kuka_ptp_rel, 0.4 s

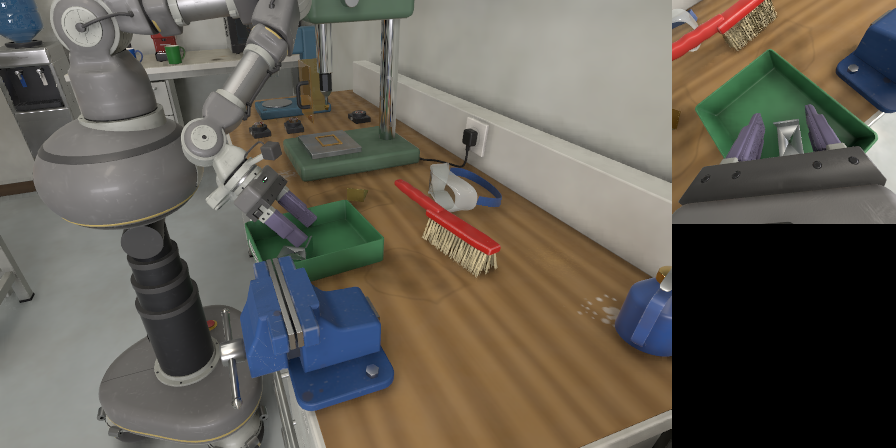R joints 10 79 -48 133 154 81 46, 327 -342 65, 63 -36 -69, -50 -87 0, 58. Torso joints 204. Camera 204 -945 444, 25 82 -52, 95 -31 -3

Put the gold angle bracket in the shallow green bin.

PTP_REL {A1 -2.75, A2 -1.47, A3 -6.84, A4 -1.80, A5 -15.07, A6 6.80, A7 -5.41}
GRIP(75.9)
